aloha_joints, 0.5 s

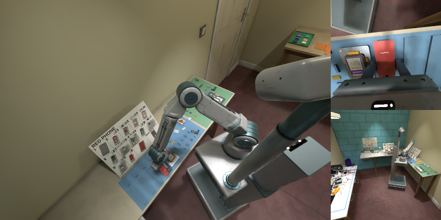R joints -45 47 36 113 -47 36 89, 192 446 22, 0 -1 -100, -39 92 0, 57. Torso joints 531. Base. Camera -122 480 985, 58 -21 -79, -43 -90 -8
[-0.793, 0.823, 0.623, 1.972, -0.818, 0.623, 1.560, 0.51, 0.531, 0.000, 0.000, 0.000]

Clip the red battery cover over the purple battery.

[-0.792, 0.823, 0.622, 1.973, -0.819, 0.622, 1.560, 0.43, 0.531, 0.000, 0.000, 0.000]
